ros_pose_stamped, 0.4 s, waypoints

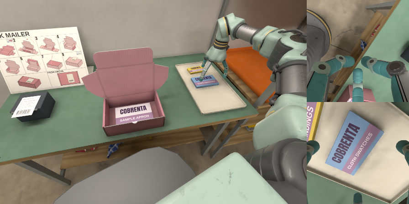R 493 -597 83, 0 0 -100, -96 27 0, 136, tips 0 -76 147, 66 38 147, -66 38 147. L 370 271 191, 21 0 -98, 69 71 15, 14, tips 0 15 146, 13 -8 146, -13 -8 147. Base. Head -28 48. Camera 94 -38 531, 59 -31 -74, -47 -88 0
right_pose: {position: {x: 0.4926, y: -0.5970, z: 0.0831}, orientation: {x: -0.603, y: 0.798, z: 0.000, w: 0.001}}
right_gripper: {position: 0.1363}
right_thumb: {thumb_x: 0.0000, thumb_y: -0.0762, thumb_z: 0.1466}
right_index: {index_x: 0.0661, index_y: 0.0380, index_z: 0.1469}
right_middle: {middle_x: -0.0658, middle_y: 0.0378, middle_z: 0.1470}
left_pose: {position: {x: 0.3704, y: 0.2706, z: 0.1909}, orientation: {x: 0.382, y: 0.918, z: 0.041, w: 0.095}}
left_gripper: {position: 0.0143}
left_thumb: {thumb_x: 0.0000, thumb_y: 0.0152, thumb_z: 0.1464}
left_index: {index_x: 0.0131, index_y: -0.0077, index_z: 0.1462}
left_middle: {middle_x: -0.0131, middle_y: -0.0075, middle_z: 0.1466}
base: {forward: 0.0000, left: 0.0000, turn_left: 0.000}
head: {pan: -0.488, tilt: 0.836}

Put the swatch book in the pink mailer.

right_pose: {position: {x: 0.4916, y: -0.5975, z: 0.0185}, orientation: {x: -0.602, y: 0.798, z: 0.000, w: 0.000}}
right_gripper: {position: 0.1358}
right_thumb: {thumb_x: 0.0000, thumb_y: -0.0765, thumb_z: 0.1474}
right_index: {index_x: 0.0662, index_y: 0.0381, index_z: 0.1468}
right_middle: {middle_x: -0.0662, middle_y: 0.0377, middle_z: 0.1476}
left_pose: {position: {x: 0.3704, y: 0.2707, z: 0.1908}, orientation: {x: 0.382, y: 0.918, z: 0.041, w: 0.095}}
left_gripper: {position: 0.0144}
left_thumb: {thumb_x: 0.0000, thumb_y: 0.0153, thumb_z: 0.1464}
left_index: {index_x: 0.0135, index_y: -0.0078, index_z: 0.1462}
left_middle: {middle_x: -0.0130, middle_y: -0.0076, middle_z: 0.1466}
head: {pan: -0.487, tilt: 0.837}
